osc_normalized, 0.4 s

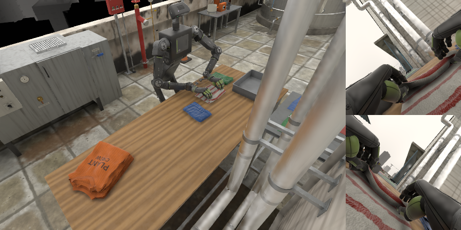R 519 -83 33, 76 11 -64, 62 16 77, 18, tips 15 31 124, 21 64 125, 4 64 125, -12 64 121, -28 64 109. L 518 77 41, 77 -13 -63, -62 14 -78, 2, tips 18 -44 121, 23 -62 126, 3 -60 125, -13 -55 122, -28 -56 110. Base. Camera 1288 -1254 1113, -54 49 -68, 70 71 -4

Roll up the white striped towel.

[-0.003, -0.006, 0.004, 0.000, 0.044, 0.000, 0.56, -0.004, 0.010, -0.001, 0.000, 0.000, 0.000, 0.000, 0.000, 0.000, 0.000, 0.000, 0.000, 0.000, 0.000, 0.000, 0.000, 0.000, 0.000, 0.000, 0.000, 0.000, 1.00, 0.000, 0.000, 0.000, 0.000, 0.000, 0.000, 0.000, 0.000, 0.000, 0.000, 0.000, 0.000, 0.000, 0.000, 0.000, 0.000, 0.000, 0.000]
